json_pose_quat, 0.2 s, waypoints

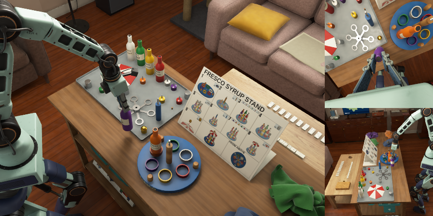R 436 141 217, 14 5 -99, 30 -96 -1, 20. Base. Camera 376 -715 1184, 16 63 -76, 97 -26 -1
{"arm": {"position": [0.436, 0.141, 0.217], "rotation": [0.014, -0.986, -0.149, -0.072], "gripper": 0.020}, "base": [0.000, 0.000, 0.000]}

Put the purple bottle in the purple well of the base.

{"arm": {"position": [0.429, 0.087, 0.219], "rotation": [0.007, -0.991, -0.117, -0.071], "gripper": 0.000}}
